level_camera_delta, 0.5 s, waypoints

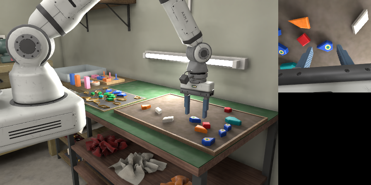R 203 308 801, 0 100 0, -78 0 62, 58. Base. Camera 355, -1 27 96, 100 3 0

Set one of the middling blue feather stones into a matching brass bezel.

R500517500499500499474 B500500500
